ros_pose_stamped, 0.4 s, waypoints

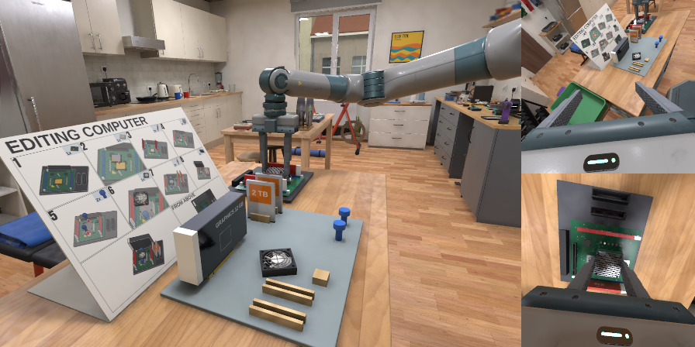R 669 -345 64, 0 0 -100, -97 23 0, 59. L 554 482 329, 48 -62 -62, -86 -47 -19, 128. Base. Camera 552 478 337, 19 -93 -32, -98 -19 -3
right_pose: {position: {x: 0.6693, y: -0.3448, z: 0.0635}, orientation: {x: -0.621, y: 0.784, z: 0.000, w: 0.002}}
right_gripper: {position: 0.0594}
left_pose: {position: {x: 0.5543, y: 0.4819, z: 0.3288}, orientation: {x: 0.751, y: -0.494, z: 0.414, w: 0.143}}
left_gripper: {position: 0.1280}
base: {forward: 0.0000, left: 0.0000, turn_left: 0.000}

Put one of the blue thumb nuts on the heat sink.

right_pose: {position: {x: 0.6686, y: -0.3446, z: 0.0660}, orientation: {x: -0.621, y: 0.784, z: 0.001, w: 0.001}}
right_gripper: {position: 0.0704}
left_pose: {position: {x: 0.5545, y: 0.4818, z: 0.3287}, orientation: {x: 0.751, y: -0.494, z: 0.415, w: 0.142}}
